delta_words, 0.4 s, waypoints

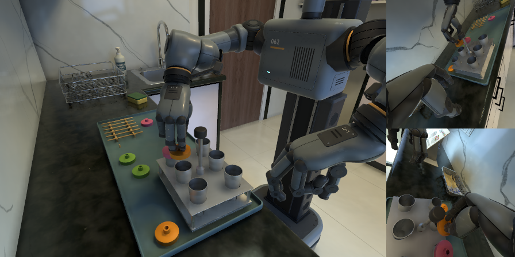R -34 274 430, 0 100 1, -20 0 -98, 5, tips 17 34 123, 24 54 124, 6 56 125, -14 43 57. L 179 272 276, 0 100 1, 99 1 -11, 54, tips 17 -11 124, 27 -82 125, 6 -82 124, -13 -40 67. Base. Camera 428, -1 48 88, 100 2 0

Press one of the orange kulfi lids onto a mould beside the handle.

R right 6 down 12 near 17 tipnear 1 ccw 1 close 5t500509497i500497499m500494498r500499501 L away 1 open 1t500500500i500500500m500500500r500500500 B500500500
